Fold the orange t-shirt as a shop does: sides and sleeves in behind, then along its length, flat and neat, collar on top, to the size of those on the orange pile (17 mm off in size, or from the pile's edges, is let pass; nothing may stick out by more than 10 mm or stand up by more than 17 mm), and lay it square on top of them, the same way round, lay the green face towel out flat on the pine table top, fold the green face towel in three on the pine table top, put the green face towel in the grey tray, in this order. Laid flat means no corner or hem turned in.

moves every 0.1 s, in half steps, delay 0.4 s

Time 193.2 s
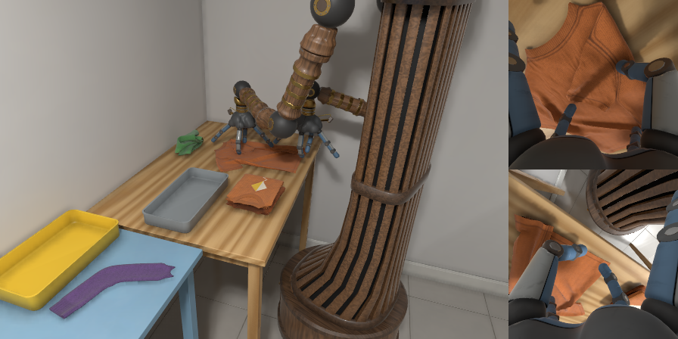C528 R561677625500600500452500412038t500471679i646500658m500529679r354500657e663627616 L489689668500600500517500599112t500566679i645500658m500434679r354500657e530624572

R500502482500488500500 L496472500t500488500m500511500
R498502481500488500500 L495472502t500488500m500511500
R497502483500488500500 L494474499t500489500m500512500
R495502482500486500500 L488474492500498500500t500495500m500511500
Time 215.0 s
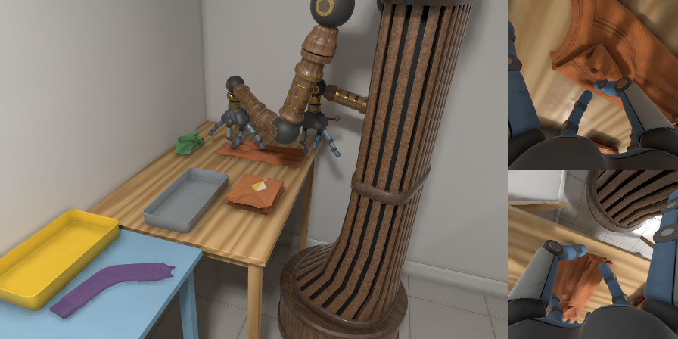C528 R569677636500600500430500428039t500470679i643500660m500529679r360500663e668624610 L482681655500600500550500587012t500515679i646500657m500484679r354500657e532627565

R503500504500522500500 L500514496
R503498504500520500500 L500512496
R504498502500518500500 L500512496
R504500502500518500500 L501512498
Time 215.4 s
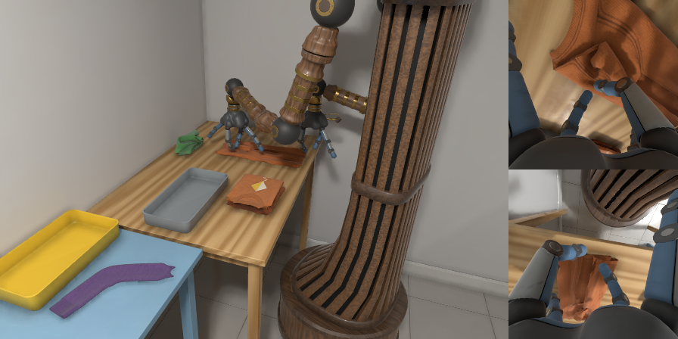C528 R569677637500600500418500443039t500470679i643500660m500529679r360500663e668624607 L481684654500600500550500587012t500515679i646500657m500484679r354500657e532627564

R502500501502516501500 L501512498
R502498501502512501500 L501510498
R502498501500510500500 L501508498
R502500501500506500500
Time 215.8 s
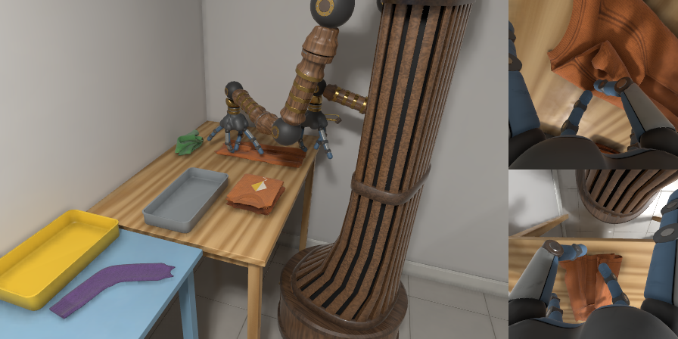C528 R570677638500600500410500456039t500470679i643500660m500529679r360500663e667623605 L481687653500600500550500587012t500515679i646500657m500484679r354500657e533627564

hold
hold
hold
L504498502t500503500m500497500
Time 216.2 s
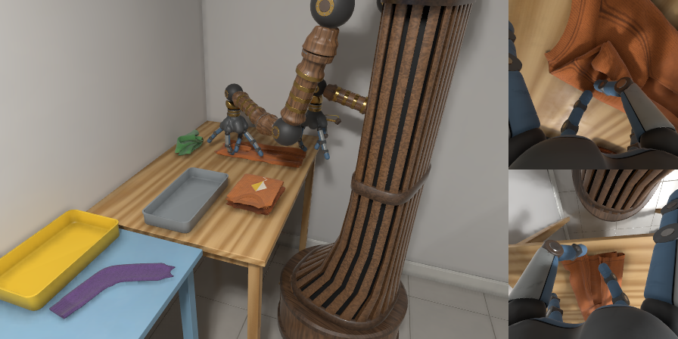C528 R570677639500600500406500465039t500470679i643500660m500529679r360500663e667623603 L481689653500600500550500587012t500515679i646500657m500484679r354500657e533627563

L505498504
L505500504t500505500m500495500
L505500504t500503500m500497500
L505498504t500505500m500495500
L505498504t500503500
L505498503t500505500m500494500
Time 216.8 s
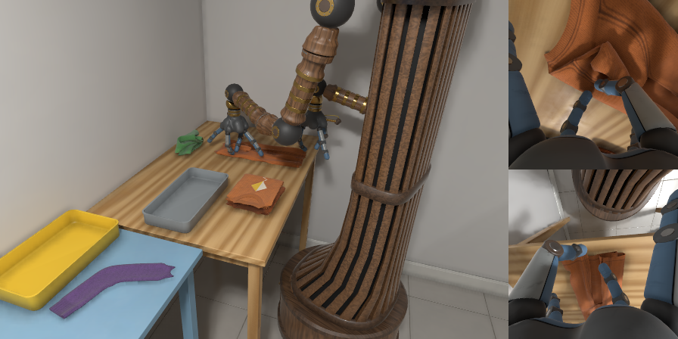C528 R570677639500600500406500465039t500470679i643500660m500529679r360500663e667623603 L481689653500600500550500587015t500518679i646500657m500483678r354500657e533627564

L505498504m500496501
L505498504t500506501m500494501
L505500504t500503500m500497500
L505500504t500505500m500494500
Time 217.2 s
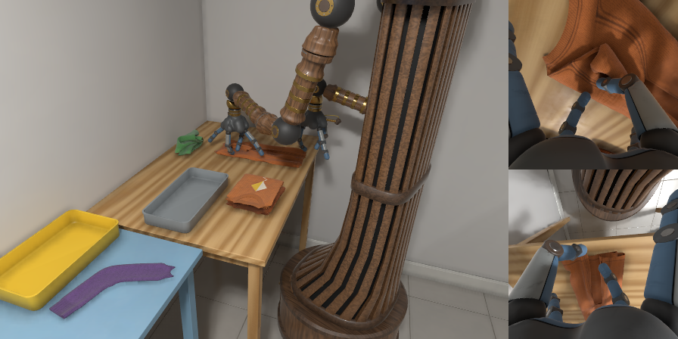C528 R570677639500600500406500465039t500470679i643500660m500529679r360500663e667623603 L482689655500600500550500587025t500522678i646500657m500478678r354500657e533627564

L505498504t500502500m500498500
L505498504t500506500m500494500
L505498504t500503500m500497500
L505498504t500506500m500493500
